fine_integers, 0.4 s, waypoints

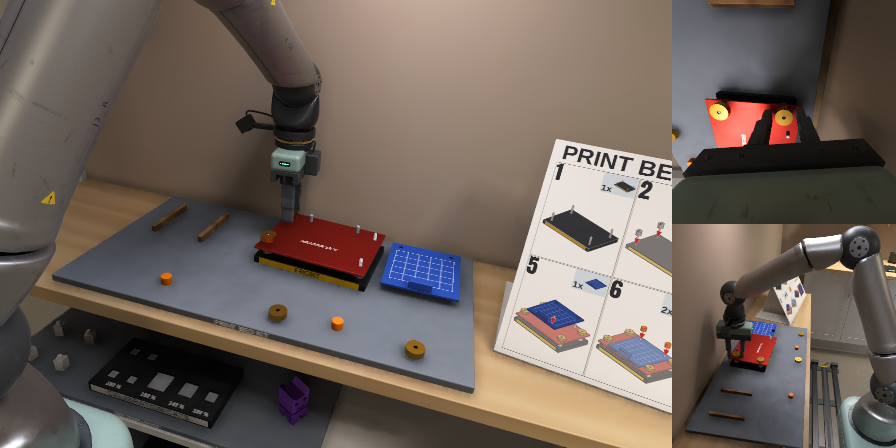R 524 -128 914, 0 0 -100, 100 9 0, 34. Camera -142 -354 1261, 87 18 -46, 25 -96 9
52435,-12803,91356,21164,23187,-67,3419

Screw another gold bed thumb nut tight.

52463,-12839,91383,20155,24076,-81,1219
